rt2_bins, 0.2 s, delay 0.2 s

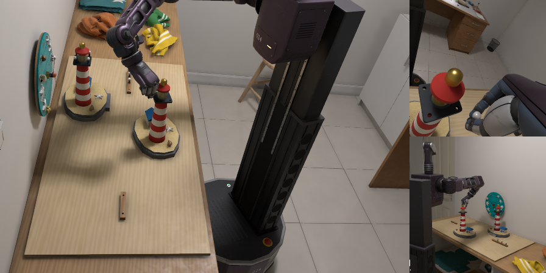R 503 -21 247, -12 -7 -99, -50 87 0, 0, tips 12 32 105, 14 46 106, 6 38 54, -8 35 49, -18 35 44. Base. Camera 966 976 1032, -44 -63 -64, -88 45 17

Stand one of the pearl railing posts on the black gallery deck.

0 120 124 123 128 128 131 255 128 128 128 128 128 128 128 128 128 128 128 128 128 128 128 128 128 128
